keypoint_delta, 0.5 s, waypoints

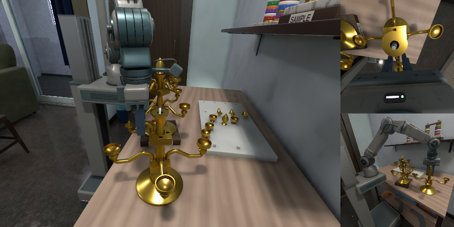R -67 223 361, 3 100 0, 12 0 -99, 25. Base. Camera 439, 2 45 89, 100 -3 0

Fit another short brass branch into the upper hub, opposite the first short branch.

R514431514500500500500500499
